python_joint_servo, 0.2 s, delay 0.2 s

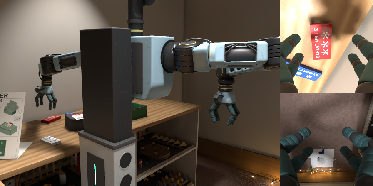R joints 105 73 -119 133 82 -76 -30, 349 -249 912, 1 0 -100, 0 100 0, 50, tips 18 -33 131, 19 33 131, -19 33 131, -19 -33 131. L joints 107 130 -109 65 76 -76 -129, 32 767 870, -5 11 -99, -37 92 12, 82, tips 18 49 132, 19 -49 131, -19 -50 131, -19 48 131. Torso joints 709. Base. Camera -671 -694 1230, 72 67 -18, 68 -73 0
right.servo_j([1.828, 1.271, -2.084, 2.319, 1.439, -1.319, -0.523])
right.gripper.move(0.050)
right.move_thumb(0.018, -0.033, 0.131)
right.move_index(0.019, 0.033, 0.131)
right.move_middle(-0.019, 0.033, 0.131)
right.move_ring(-0.019, -0.033, 0.131)
left.servo_j([1.872, 2.262, -1.898, 1.140, 1.333, -1.332, -2.244])
left.gripper.move(0.082)
left.move_thumb(0.018, 0.049, 0.132)
left.move_index(0.019, -0.049, 0.131)
left.move_middle(-0.019, -0.050, 0.131)
left.move_ring(-0.019, 0.048, 0.131)
torso.move(0.709)
base.move(0.000, 0.000, 0.000)

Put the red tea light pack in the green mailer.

right.gripper.move(0.049)
right.move_index(0.019, 0.032, 0.131)
left.servo_j([1.971, 2.174, -2.044, 1.026, 1.345, -1.263, -2.237])
left.gripper.move(0.068)
left.move_thumb(0.018, 0.041, 0.131)
left.move_index(0.019, -0.038, 0.131)
left.move_middle(-0.019, -0.038, 0.131)
left.move_ring(-0.019, 0.037, 0.131)
